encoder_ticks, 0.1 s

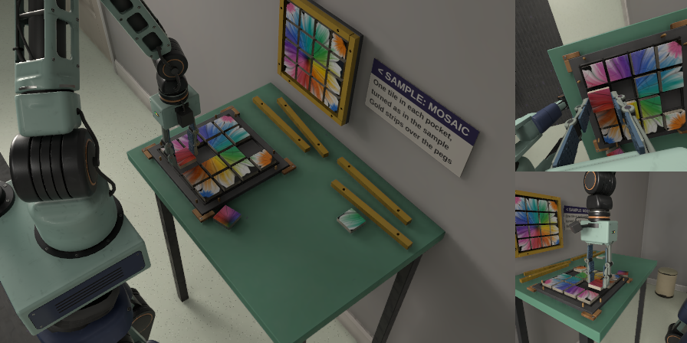R joints -60 45 -29 125 56 24 75, 345 216 57, 0 0 -100, 100 -1 0, 46. Torso joints 438. Base. Camera -58 -628 1035, 39 53 -75, 80 -60 0
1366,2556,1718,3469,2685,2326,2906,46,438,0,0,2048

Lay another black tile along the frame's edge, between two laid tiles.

1368,2558,1721,3469,2687,2324,2904,37,438,0,0,2048
